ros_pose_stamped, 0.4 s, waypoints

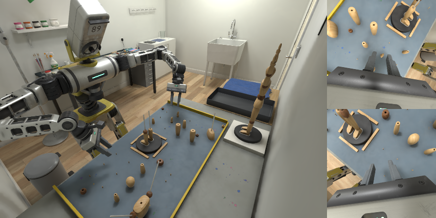R 381 -202 109, 33 38 -86, 75 -66 0, 38. L 449 238 143, 17 -47 -86, -94 -34 0, 29. Base. Camera 867 -454 643, -49 68 -55, 82 58 -2
right_pose: {position: {x: 0.3806, y: -0.2018, z: 0.1094}, orientation: {x: -0.879, y: -0.398, z: -0.238, w: 0.108}}
right_gripper: {position: 0.0377}
left_pose: {position: {x: 0.4493, y: 0.2381, z: 0.1428}, orientation: {x: 0.791, y: -0.554, z: 0.212, w: 0.150}}
left_gripper: {position: 0.0292}
base: {forward: 0.0000, left: 0.0000, turn_left: 0.000}

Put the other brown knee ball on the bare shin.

right_pose: {position: {x: 0.3769, y: -0.3297, z: 0.0675}, orientation: {x: -0.948, y: -0.183, z: -0.255, w: 0.049}}
left_pose: {position: {x: 0.4527, y: 0.2418, z: 0.1420}, orientation: {x: 0.791, y: -0.554, z: 0.212, w: 0.149}}
base: {forward: 0.0002, left: 0.0000, turn_left: 0.000}
